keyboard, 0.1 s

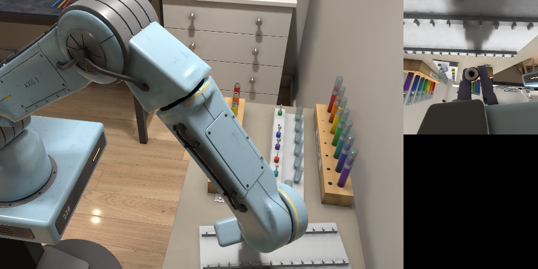R 104 613 424, 2 86 52, -96 15 -22, 14. Camera 684, 0 67 74, 100 -1 0

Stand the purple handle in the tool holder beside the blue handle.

> a2 r4 w5 k3 q2 l2 x14
